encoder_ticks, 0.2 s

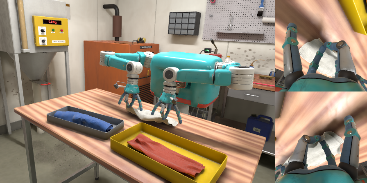R joints 88 44 -74 109 85 -86 -100, 437 -107 57, 12 0 -99, -99 -5 -12, 0, tips 0 -10 122, 76 0 122, 0 2 122, -75 0 122. L joints 88 47 -76 111 -93 85 85, 431 120 57, 12 0 -99, 99 4 12, 0, tips 0 19 121, 79 0 121, 0 8 119, -75 0 122. Torso joints 382. Base. Camera 1237 571 450, -75 -59 -28, -63 78 4
3046,2551,1201,3290,3019,1071,909,0,0,-10,122,76,0,122,0,2,122,-75,0,122,3055,2579,1184,3314,984,3015,3020,0,0,19,121,79,0,121,0,8,119,-75,0,122,382,0,0,2048

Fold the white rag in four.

3034,2542,1182,3265,2948,1101,898,0,0,12,107,76,0,122,0,-28,93,-76,0,122,3045,2570,1160,3290,913,2980,3013,0,0,1,110,78,0,121,0,33,97,-76,0,121,382,0,0,2048
